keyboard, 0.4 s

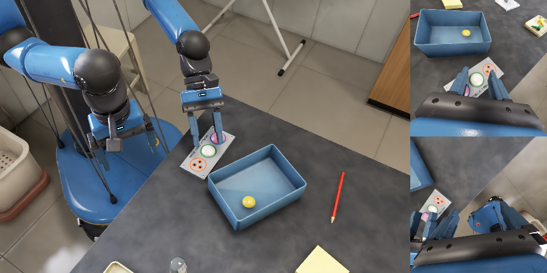R -163 632 439, 7 100 -6, -92 5 -39, 94. L 5 693 524, 15 66 -74, -98 0 -21, 46. Camera 1543, 0 79 61, 100 0 0

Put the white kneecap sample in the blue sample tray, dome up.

L> d1 f18 s4
